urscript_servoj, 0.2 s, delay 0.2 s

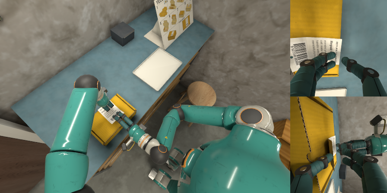R joints 68 8 -57 117 -36 -107 59, 504 52 957, 97 -5 -24, 23 -1 97, 20, tips 0 -22 146, 12 16 147, -12 16 147. L joints 132 42 -106 72 122 -67 -134, 605 39 945, 8 -15 -99, 100 -4 8, 12, tips 0 15 146, 12 -14 147, -12 -14 147. Torso joints 407. Base. Camera 355 146 1552, 19 -39 -90, -78 -62 11
servoj([1.1802, 0.1371, -0.9890, 2.0396, -0.6250, -1.8733, 1.0343]) # right
rq_move(214) # right
set_thumb([0.000, -0.022, 0.146]) # right
set_index([0.012, 0.016, 0.147]) # right
set_middle([-0.012, 0.016, 0.147]) # right
servoj([2.3113, 0.7361, -1.8535, 1.2530, 2.1287, -1.1731, -2.3353]) # left
rq_move(230) # left
set_thumb([0.000, 0.015, 0.146]) # left
set_index([0.012, -0.014, 0.147]) # left
set_middle([-0.012, -0.014, 0.147]) # left
set_torso([0.407])
set_base([0.000, 0.000, 0.0000])

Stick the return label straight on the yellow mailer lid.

servoj([1.1134, 0.0068, -0.8106, 2.0270, -0.5699, -1.8911, 0.8534]) # right
rq_move(230) # right
set_thumb([0.000, -0.021, 0.146]) # right
set_index([0.012, 0.008, 0.147]) # right
set_middle([-0.012, 0.008, 0.147]) # right
servoj([2.3276, 0.8751, -1.8691, 1.3710, 2.1151, -1.1711, -2.3610]) # left
rq_move(229) # left
set_index([0.012, -0.015, 0.147]) # left
